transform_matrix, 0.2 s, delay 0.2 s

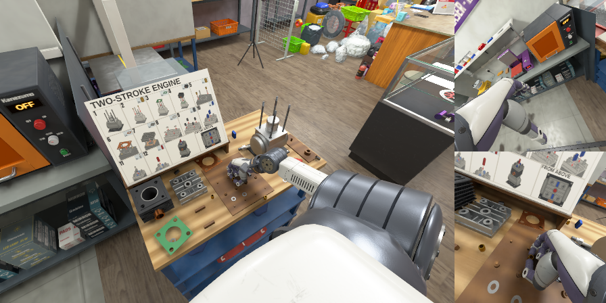R 431 -401 7, 7 35 -93, 98 -20 0, 1, tips 18 34 105, 19 57 107, 7 43 71, -10 40 64, -21 39 57. L 394 467 515, 0 0 -100, -100 0 0, 96, tips 15 12 123, 21 -106 124, 4 -106 125, -13 -107 122, -28 -104 102. Base. Head -44 47. Camera 107 -56 685, 49 -48 -73, -70 -72 0
right matrix: 0.184 0.980 0.074 0.431 0.916 -0.198 0.348 -0.401 0.355 0.003 -0.935 0.007; gripper: 0.001; thumb: 0.018 0.034 0.105; index: 0.019 0.057 0.107; middle: 0.007 0.043 0.071; ring: -0.010 0.040 0.064; little: -0.021 0.039 0.057
left matrix: -0.001 -1.000 0.000 0.394 -1.000 0.001 0.000 0.467 0.000 0.000 -1.000 0.515; gripper: 0.096; thumb: 0.015 0.012 0.123; index: 0.021 -0.106 0.124; middle: 0.004 -0.106 0.125; ring: -0.013 -0.107 0.122; little: -0.028 -0.104 0.102
base: 0.000 0.000 0.000
head: -0.770 0.819

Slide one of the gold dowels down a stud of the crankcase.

right matrix: 0.184 0.980 0.074 0.431 0.916 -0.198 0.348 -0.401 0.355 0.004 -0.935 0.007; gripper: 0.000; thumb: 0.018 0.038 0.104; index: 0.019 0.052 0.105; middle: 0.007 0.043 0.067; ring: -0.010 0.040 0.059; little: -0.021 0.040 0.054
